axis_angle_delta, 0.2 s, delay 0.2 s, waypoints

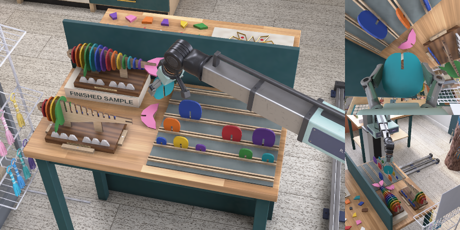R 826 -339 180, 34 -29 -89, 64 77 0, 87. Base. Camera 412 955 1384, 20 -68 -70, -97 -25 -4

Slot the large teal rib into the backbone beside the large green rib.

position: 11.4 4.0 1.0; rotation: 0.01 -0.01 1.00 14.0; gripper: 7.7
base: 0.0 0.0 0.0
